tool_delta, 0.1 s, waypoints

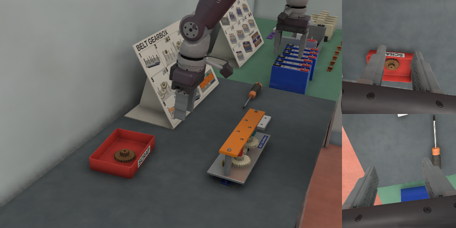R 401 460 1316, 0 100 1, -88 -1 47, 70. L 43 489 935, -9 99 4, -42 0 -91, 42. Base. Camera 1541, 1 47 88, 100 -2 0

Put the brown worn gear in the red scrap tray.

done
